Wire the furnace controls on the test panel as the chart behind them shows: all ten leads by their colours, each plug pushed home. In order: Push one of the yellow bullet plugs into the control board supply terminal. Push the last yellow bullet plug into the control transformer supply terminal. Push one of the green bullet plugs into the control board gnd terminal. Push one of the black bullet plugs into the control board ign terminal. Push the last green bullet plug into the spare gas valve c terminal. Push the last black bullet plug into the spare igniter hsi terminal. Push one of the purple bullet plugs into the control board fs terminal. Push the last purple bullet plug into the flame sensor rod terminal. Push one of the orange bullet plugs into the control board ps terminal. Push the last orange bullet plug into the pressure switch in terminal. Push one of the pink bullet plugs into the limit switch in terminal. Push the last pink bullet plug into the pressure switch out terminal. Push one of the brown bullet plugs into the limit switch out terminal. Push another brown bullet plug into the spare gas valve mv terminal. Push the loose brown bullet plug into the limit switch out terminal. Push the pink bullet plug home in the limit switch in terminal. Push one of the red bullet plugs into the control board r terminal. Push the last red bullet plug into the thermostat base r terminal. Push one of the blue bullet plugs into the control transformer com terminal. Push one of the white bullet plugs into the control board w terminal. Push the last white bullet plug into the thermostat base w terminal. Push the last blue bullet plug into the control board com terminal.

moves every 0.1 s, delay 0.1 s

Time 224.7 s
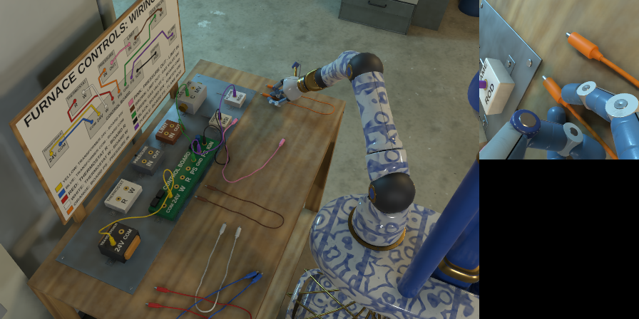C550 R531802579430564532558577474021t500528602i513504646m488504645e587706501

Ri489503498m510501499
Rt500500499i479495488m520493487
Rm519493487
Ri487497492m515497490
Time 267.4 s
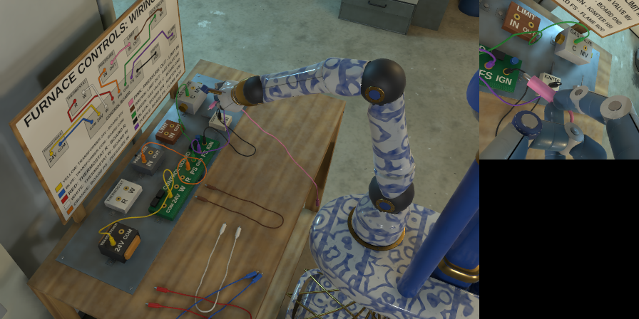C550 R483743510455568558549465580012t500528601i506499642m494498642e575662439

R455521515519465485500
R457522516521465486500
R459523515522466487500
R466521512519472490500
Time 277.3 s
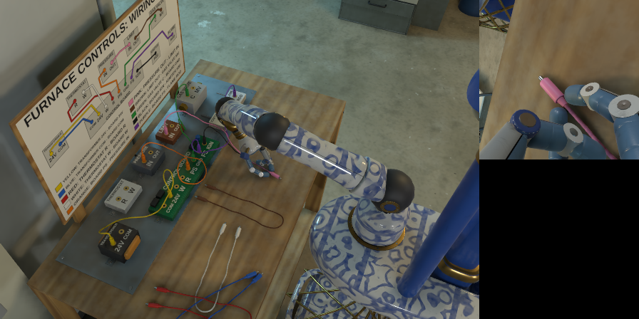C550 R527802489556572459442569543022t500528602i514506646m487506646e523715452

Ri499504502m498504502
Ri499506502m497506502
Ri490500500m509498499
Ri480493488m519491488
hold
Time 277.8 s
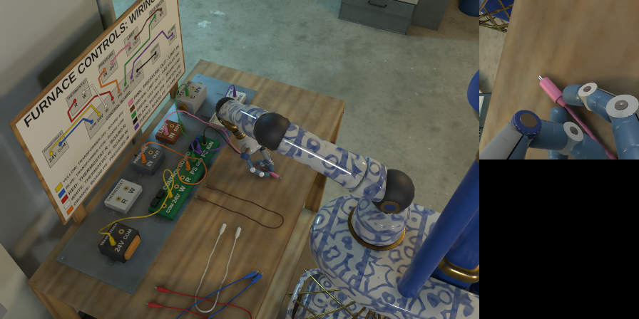C550 R527802489556572459442569543021t500528602i512505646m488506646e523715452

Ri486496490m515494489
Ri489501494m513499493
Rt500500499i489502495m512501494
hold
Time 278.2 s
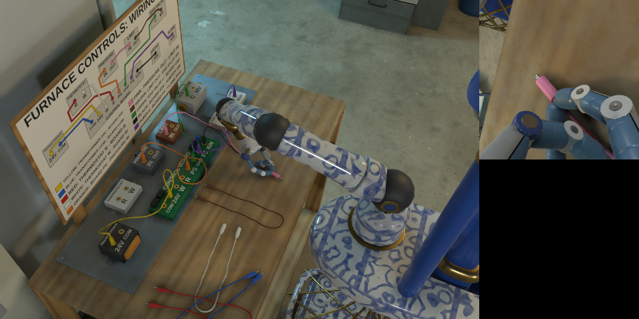C550 R527803489556572459442569543013t500528602i508500643m493500643e523716452

hold
hold
hold
R499492500
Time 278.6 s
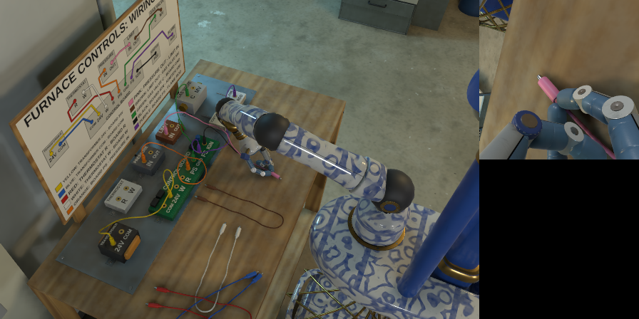C550 R527803489556572459442569543013t500528601i508502643m493502643e523716452

R498484500500501501500
R495475501502502505500
R490469502504502509500
R485469502504502510500
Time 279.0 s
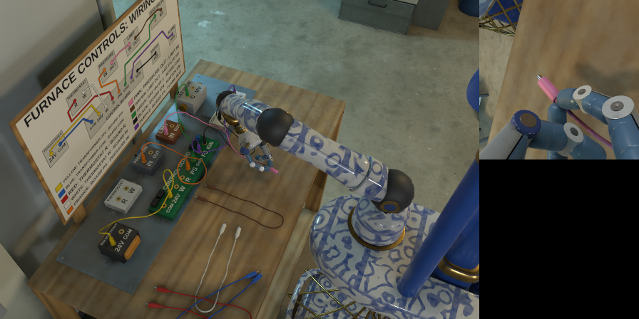C550 R525795489552576460439565545013t500528601i508502643m493502643e525711451

R483475501503502509500
R489486501502502505500
R496495501e500499497
hold
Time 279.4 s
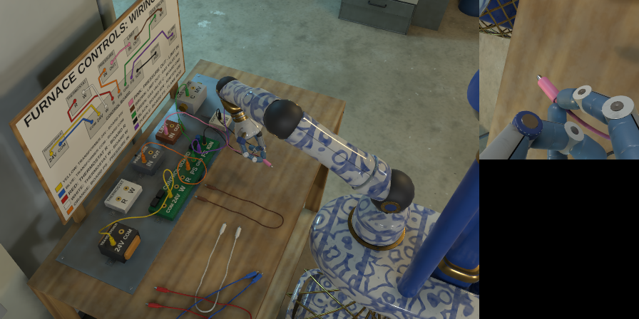C550 R520786489542582462434557549013t500528601i508502643m493502643e529701449

hold
Rt500500501i489496494m511496494
Ri484493488m516493488
hold
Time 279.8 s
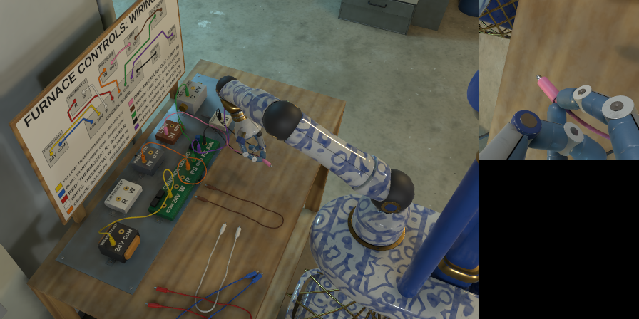C550 R520786490543582462434557549013t500528602i508501643m493501643e528702448

Ri484496489m516496489
Ri485499491m515499491
Rt500500499m514499492
Rt500500498i485500492
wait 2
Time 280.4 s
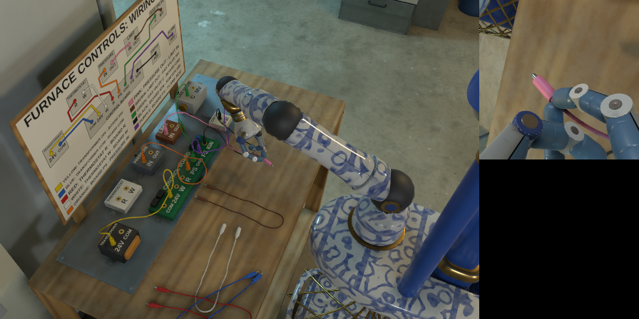C550 R520787490543582462434557549013t500528601i508498641m493498641e528702449

hold
R491489501502499504500
R481478502504498509500
R474474502508497516500
R468476503511495522500
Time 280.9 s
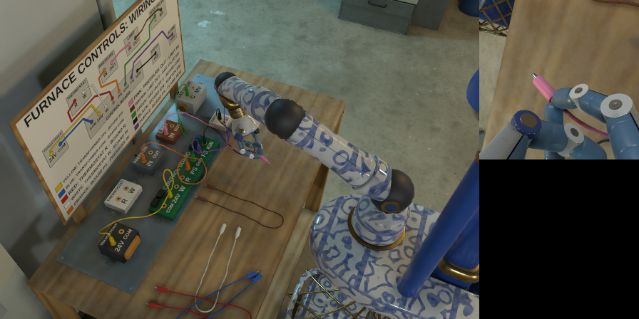C550 R516782490538586465430551550013t500528600i508498641m493498641e530698447

R458476505511492525500
R448477506511489525500e512482488
R440482507510487524500e505492494
R436487507508486523500e500500501
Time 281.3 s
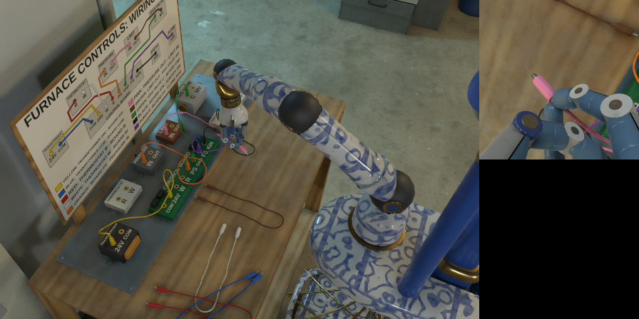C550 R497772493509598482413517546013t500528600i507498641m493498641e537687441

R434492509508486523500e497505505
R435498509510487523500
R436502508511488524500
R438504508512489525500
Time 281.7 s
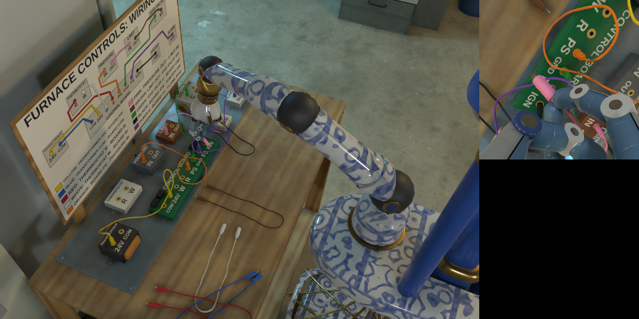C550 R468768496480598493405482527013t500528600i507498641m493498641e535689442

R446506507511492528500
R457508505509496531500e508494509
R467508505507499531500e511493516
R472511505505501527500
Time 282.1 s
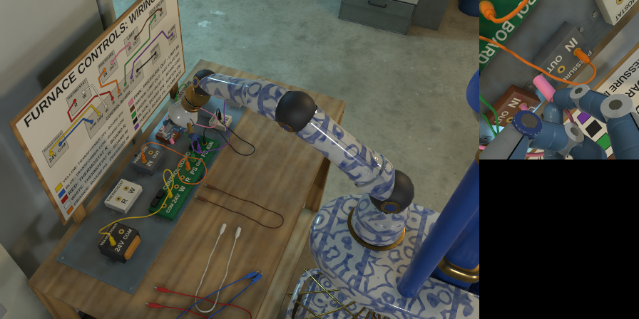C550 R444770499444583502418444511013t500528601i507498641m493498641e535690446

R474514505504502520500
R476517504502502514500
R481517503501501508500
R488515502
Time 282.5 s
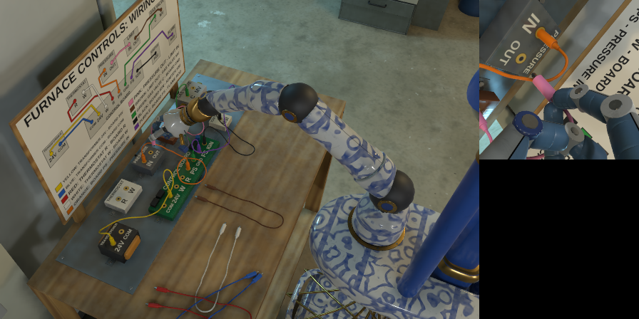C550 R432775500422563507438422509013t500528600i507498641m493498641e537693455

R495509501
R498504500
R500501500500500501500
hold
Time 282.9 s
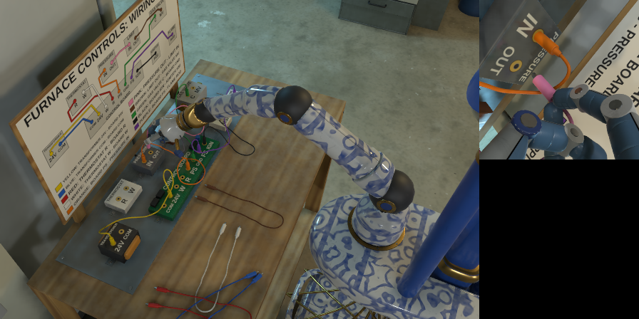C550 R429779501421561508440420509013t500528600i507498641m493498641e535697457

hold
R500503501501500497500
R500507501502500495500
R500508501503500494500
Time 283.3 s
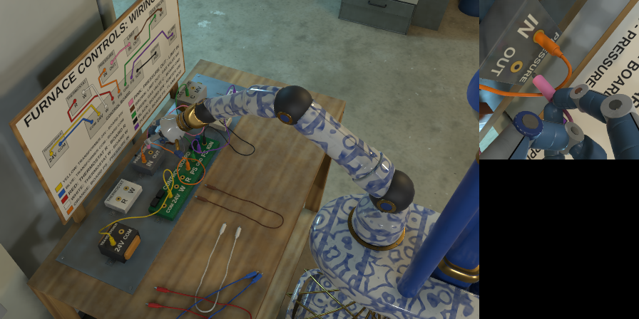C550 R429779501421561508439421508013t500528600i507498641m493498641e534698457

R501507502502500494500
hold
R500501501501501499500
hold
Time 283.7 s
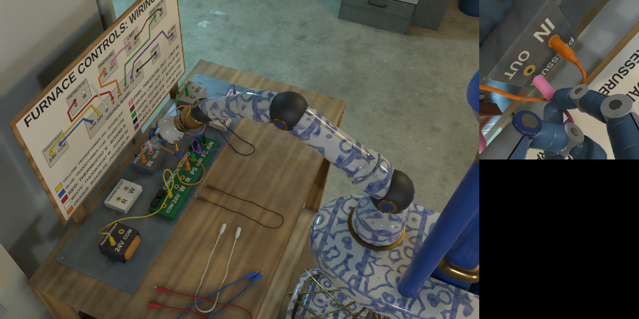C550 R429783502426567509434425506013t500528600i507498641m493498641e532700455

hold
hold
hold
R500500500
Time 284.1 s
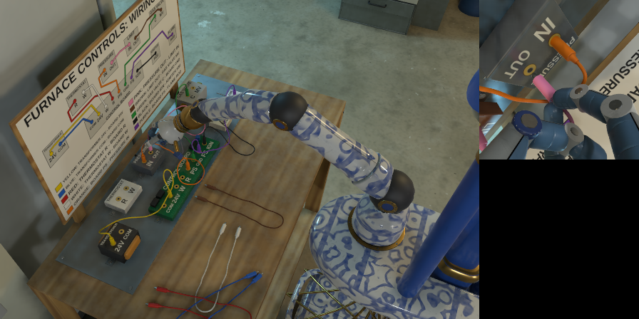C550 R429783502426567511434425506013t500528601i507498641m493498641e532700454

R500501500
R499503501501500501500
R498505501
R499506501
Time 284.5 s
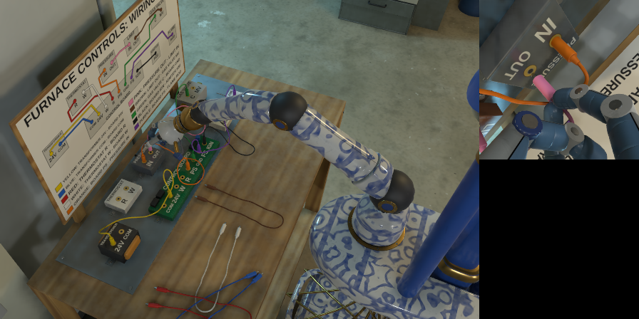C550 R428784502426566511434425506013t500528600i507498641m493498641e532700455

R500506501
R502507501
R504509500
R503511500t500500502
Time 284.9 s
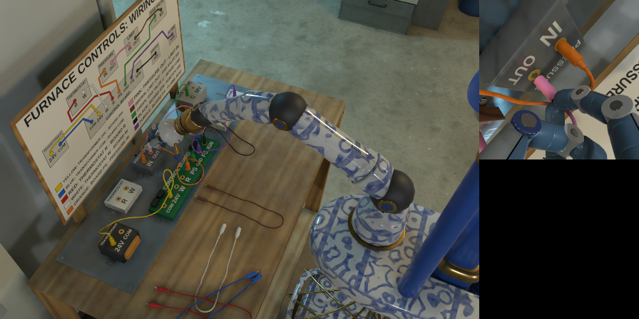C550 R429786502425566511435425506012t500528600i507501642m493500642e532701456

R502512501i486496491m514495491
R503513500t500500501i486494491
R504513498t500500499m514492490
R501509500i486492490
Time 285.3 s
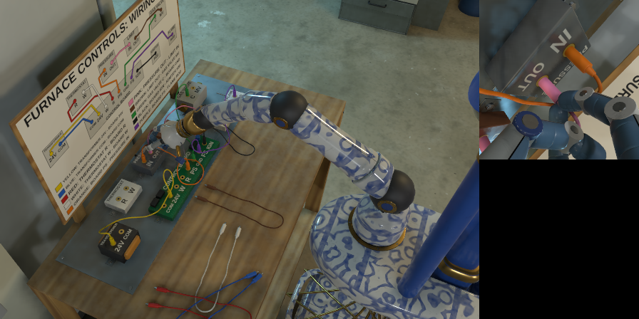C550 R430788502425565511435424505013t500528602i507504642m493503643e532701457

R498507501i486493491m514493490
R497503501
R497500501
R497497501
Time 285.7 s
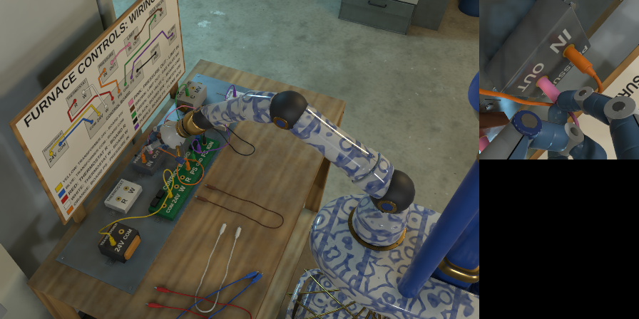C550 R429788502425565511435424505013t500528601i507502642m493502642e532702457

R497495501
R498495501
Rt500500501
hold
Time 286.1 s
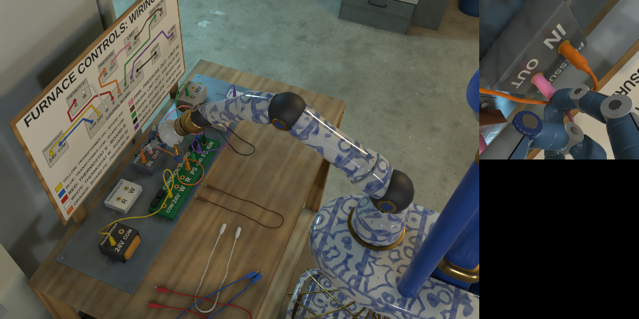C550 R428787502426566511434425506012t500528601i507498641m493498641e532702456

Rt500500499i486500492m514500492
Rt500500499i507504502m492504502
Ri512507502m488507502
Rt500500501i511506502m489506502
Ri511508503m489507503
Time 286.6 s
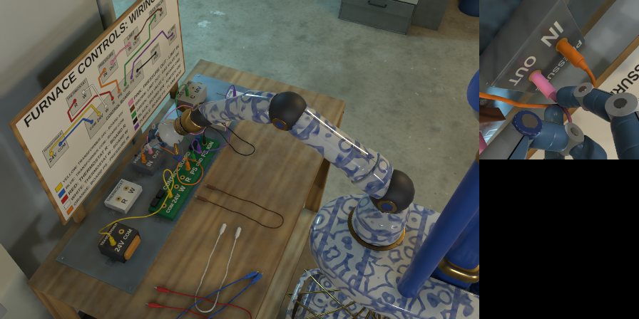C550 R428786502425566511434425506020t500528601i513502642m488501642e532701456

Rt500500502i502504503m498505504
Ri497503503m502504503
Ri495501502m504502503
Rm504501501
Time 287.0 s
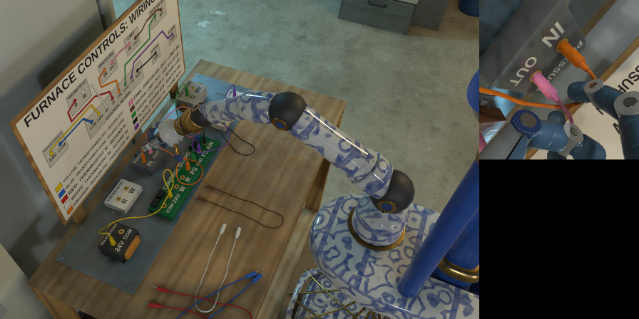C550 R428786502426566511434425506027t500528602i517507646m484507646e532701456

hold
hold
Ri499500500
R501499500
R506495499
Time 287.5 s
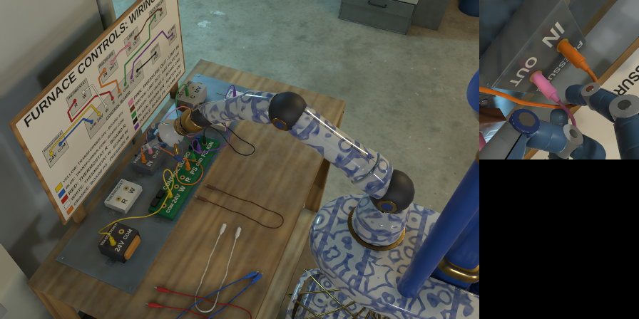C550 R428786502426566511434425506024t500528603i514507646m486508646e532701456

R512490498
R520483496
R525477495
R528473493
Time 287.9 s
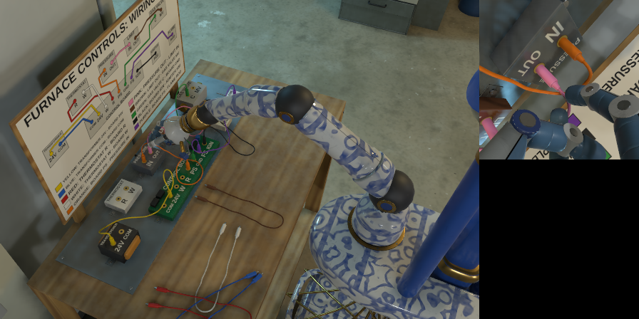C550 R435781501425566511435425506024t500528603i514507646m487508646e535695456

R528472492
R524474492
R519478493
R513483495
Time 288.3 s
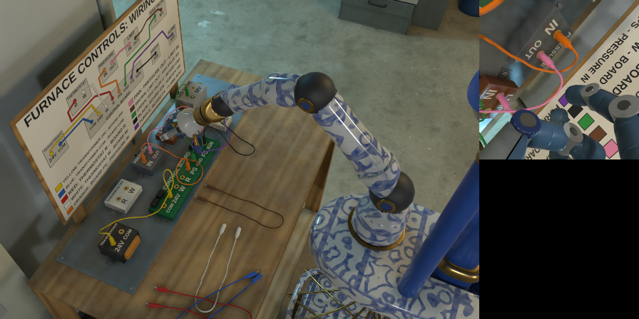C550 R445769498425565512435424505024t500528603i514507646m487508646e545683452

R509488496
R505494498
R502498499
hold
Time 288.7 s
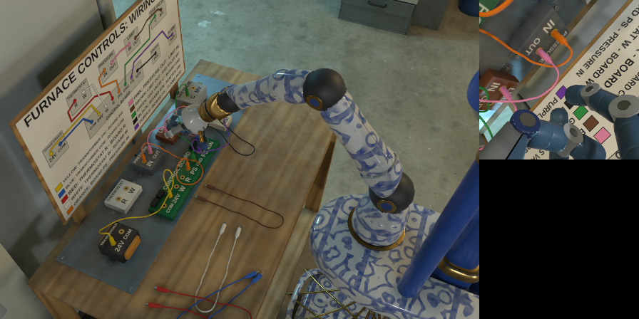C550 R449765497426566511434425505024t500528603i514507646m487508646e550678450

hold
hold
R500500498500499499500
R500502493501497498500
R501503486502494497500
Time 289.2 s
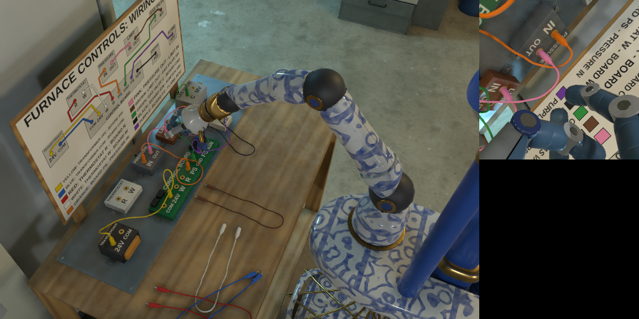C550 R449765496426566511434425505024t500528603i514507646m487508646e550678450

R502505479504491495500
R503507472506487493500
R505508466507484492500
R508509461508482490500e502495489
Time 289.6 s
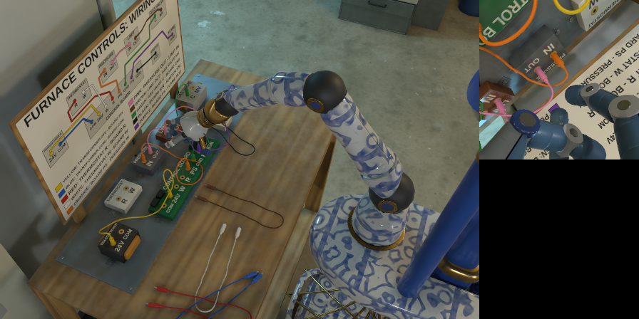C550 R450767487430571505429430491024t500528603i514507646m487508646e549677447

R511511458510479489500e503494489
R515512457512477488500e503494486
R518511456514474487500e504494483
R521511457516473487500e504494482
